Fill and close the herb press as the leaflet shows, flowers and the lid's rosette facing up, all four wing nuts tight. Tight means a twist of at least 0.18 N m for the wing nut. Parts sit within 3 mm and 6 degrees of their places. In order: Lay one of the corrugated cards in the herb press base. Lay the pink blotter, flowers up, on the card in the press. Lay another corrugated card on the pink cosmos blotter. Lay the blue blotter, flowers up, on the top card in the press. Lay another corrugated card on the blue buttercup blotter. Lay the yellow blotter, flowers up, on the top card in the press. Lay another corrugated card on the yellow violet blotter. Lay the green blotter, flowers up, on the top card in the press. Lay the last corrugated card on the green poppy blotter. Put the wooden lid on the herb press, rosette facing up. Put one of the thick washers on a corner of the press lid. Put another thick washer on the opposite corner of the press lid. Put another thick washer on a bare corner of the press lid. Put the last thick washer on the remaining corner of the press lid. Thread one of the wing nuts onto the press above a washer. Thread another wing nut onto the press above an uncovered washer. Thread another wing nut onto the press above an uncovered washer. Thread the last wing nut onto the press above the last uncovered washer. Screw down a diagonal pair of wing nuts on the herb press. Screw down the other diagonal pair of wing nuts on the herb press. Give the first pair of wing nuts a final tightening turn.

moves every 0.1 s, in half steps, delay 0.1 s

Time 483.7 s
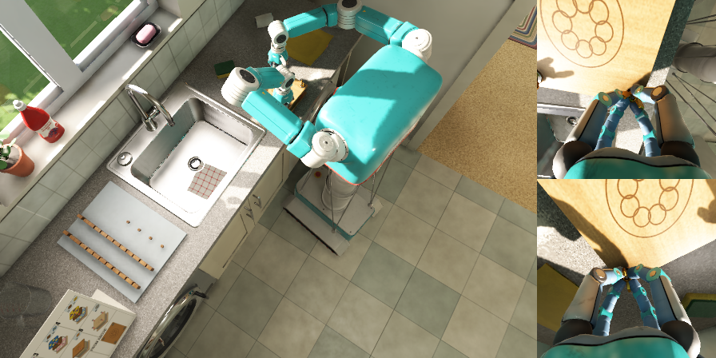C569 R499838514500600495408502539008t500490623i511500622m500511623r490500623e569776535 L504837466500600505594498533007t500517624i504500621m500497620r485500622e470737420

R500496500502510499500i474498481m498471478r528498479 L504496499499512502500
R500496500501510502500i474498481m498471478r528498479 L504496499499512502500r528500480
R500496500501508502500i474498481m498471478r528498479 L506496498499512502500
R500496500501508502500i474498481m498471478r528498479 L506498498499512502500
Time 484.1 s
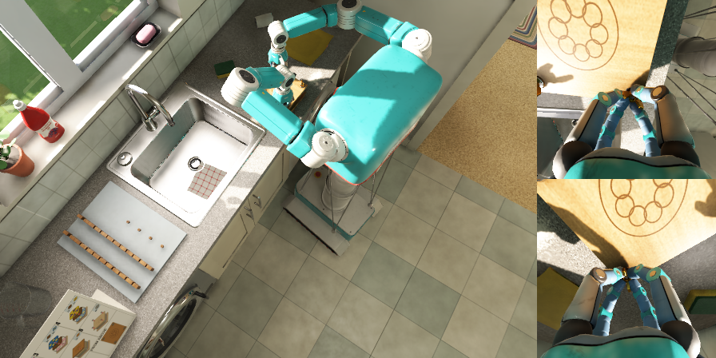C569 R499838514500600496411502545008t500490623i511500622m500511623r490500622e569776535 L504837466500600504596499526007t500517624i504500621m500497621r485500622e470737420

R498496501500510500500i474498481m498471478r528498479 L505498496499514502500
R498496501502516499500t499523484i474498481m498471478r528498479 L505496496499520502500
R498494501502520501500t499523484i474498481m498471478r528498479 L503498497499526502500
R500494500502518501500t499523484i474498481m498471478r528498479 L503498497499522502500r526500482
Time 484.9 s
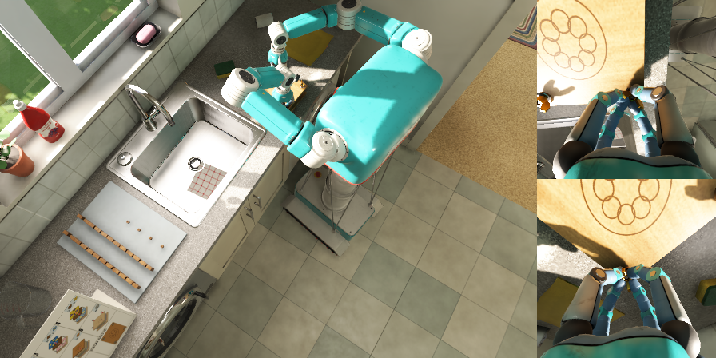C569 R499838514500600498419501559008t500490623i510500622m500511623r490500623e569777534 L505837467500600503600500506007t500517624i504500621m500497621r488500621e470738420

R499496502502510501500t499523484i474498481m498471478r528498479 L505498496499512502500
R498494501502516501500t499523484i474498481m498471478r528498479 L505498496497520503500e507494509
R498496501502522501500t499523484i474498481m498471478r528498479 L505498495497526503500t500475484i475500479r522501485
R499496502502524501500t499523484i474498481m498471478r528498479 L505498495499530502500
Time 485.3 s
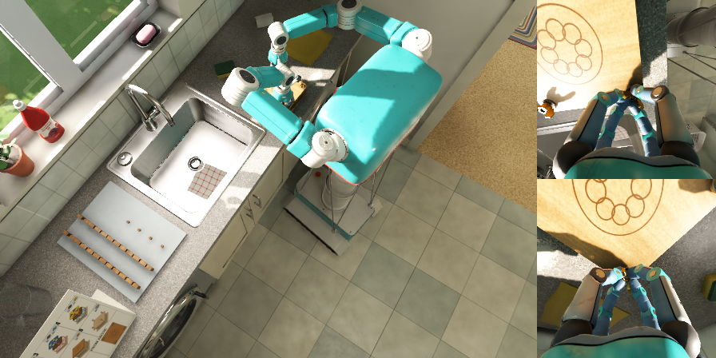C569 R499838514500600498425501566008t500489623i510500622m500511623r490500623e569777534 L504837467500600502600500495007t500517624i504500621m500497621r488500621e470738421

R501494502502524501500t499523484i474498481m498471478r528498479 L505498495498530501500
R499496502502520501500t499523484i474497481m498471478r528498479 L505498495496522501500
R499496504501514502500t499523484i474497481m498471478r528498479 L505498495497516503500t500474484r522501485
R499494504501510502500t499523484i474497481m498471478r528497479 L505498495499514502500r522501485
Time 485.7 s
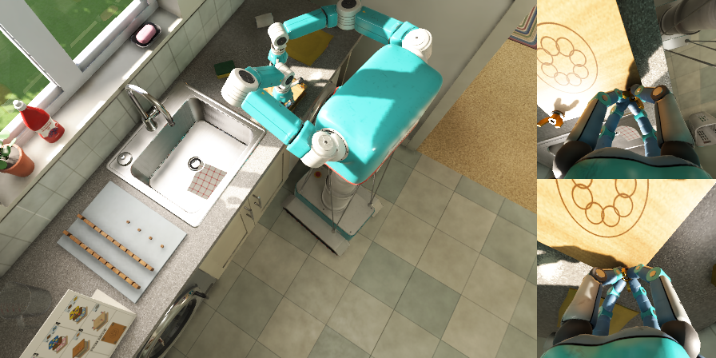C569 R499838514499600499435500576008t500490623i510500622m500511623r490500623e569777534 L505837467501600501598499479007t500517624i504500621m500497620r488500621e470738421

R499496504502510499500t499523484i474497481m498471478r528497479 L505498495499512502500r522502485
R499496504502510501500t499523484i474497481m498471478r528497479 L504498493499512502500r522502485
R499494504502510501500t499523484i474497481m498471478r528497479 L504498493499512502500r522502485
R499494504502510501500t499523484i474497481m498471478r528497479 L504498493497512503500r522502485
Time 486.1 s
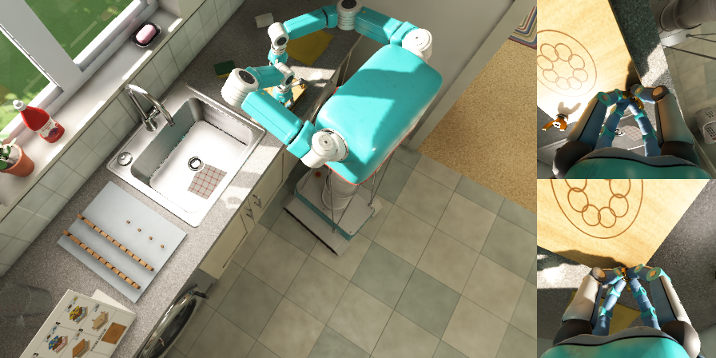C569 R499838514499600499440500580008t500489623i510500622m500511623r490500623e569777534 L505837467501600501596499472007t500517624i504500621m500497620r488500621e470739421

R499496504502512501500t499523484i474497481m498471478r528497479 L504498493497512503500r522502486
R499496504501512502500t499524484i474497481m498471478r528497479 L506498492499514502500r522502486
R499494504501510502500t499524484i474497481m498471478r528497479 L506498492499514502500t500475484r524500482
R499494504501510502500i474497481m498471478r528497479 L506498492499512502500
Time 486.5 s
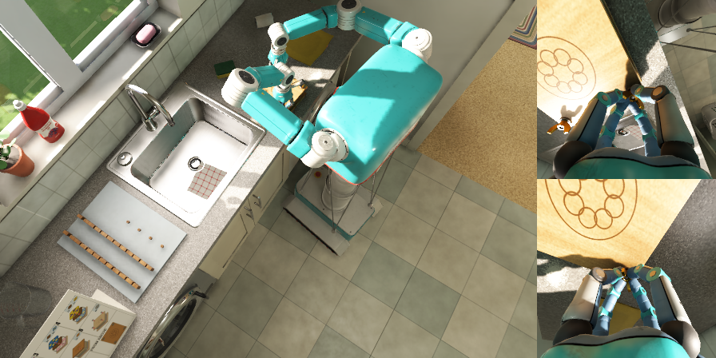C569 R499838513499600499445500583008t500489623i510500622m500511623r490500623e569777534 L504837467501600500594499466007t500518624i504500621m500497620r488500621e470739421

R499496504502510501500t499524483i474497481m498471478r528497479 L504498493499512502500
Rt499524483i474497481m498471478r528497479
Rt499524483i474497481m498471478r528497479
Rt499524483i474497481m498471478r528497479
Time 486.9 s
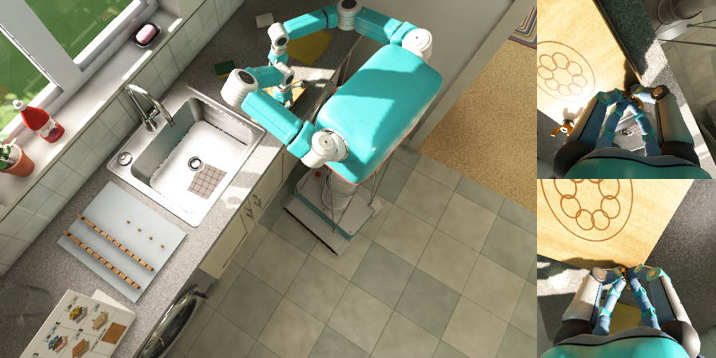C569 R499838513499600500448500586008t500489623i510500622m500511623r490500623e569777534 L504837467501600500592500462007t500518624i505500621m500497621r488500621e470739421

Rt499524483i474497481m498471478r529497479
R500494506500504500500t499524483i474497481m498471478r529497479 L507498494499506502500
R500496506500512500500t499524483i474497481m498471478r529497478 L507498494499514502500
R497496505501522502500t499524483i474497481m498471478r529497478 L507498494501524502500
R499494504502526501500t499524483i474497481m498472478r529497478 L506498492501530502500
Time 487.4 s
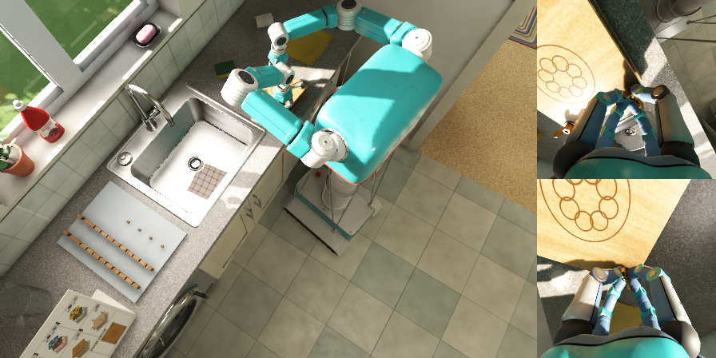C569 R500838513500600499453501588008t500489623i510500622m500511622r490500623e569777534 L504837467500600500590500456007t500518624i504500621m500497620r488500621e470739421

R499496504502526501500t499524483i475497482m498472479r529497479e501494502 L506498492498532501500
R498496507501526502500t499524483i475497482m498472479r529497479 L506498492498532501500r521500485
R498494507501526502500t499524483i475497482m498472479r529497479 L506498492499532502500
R498494507502526501500t499524483i475497482m498472479r529497479 L506498492499530502500
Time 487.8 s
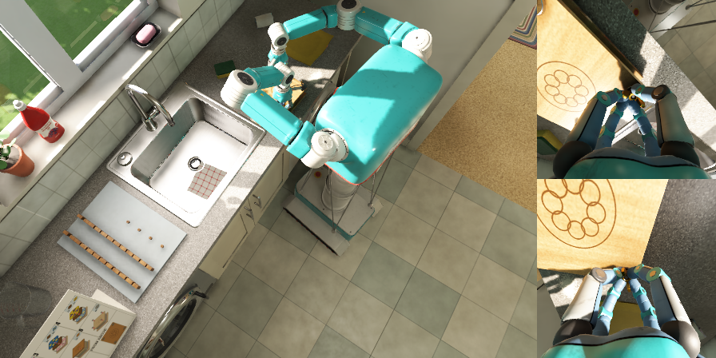C569 R500838513500600499469501595008t500489623i510500622m500510622r490500623e569777534 L504837467501600500579499439008t500518624i505500621m500497621r490500620e469740420

R498496507502526501500t499524483i475497482m498472479r529497479 L506498492499530502500
R498496507502528501500t499524483i475497482m498472479r529497479 L506498492498532501500e502496501
R500494506502528501500t499524483i475497482m498472479r529497479 L505498490498532501500
R498494509501526502500t499524483i475497482m498472479r529497479 L505498490499532502500i473500478r520501486
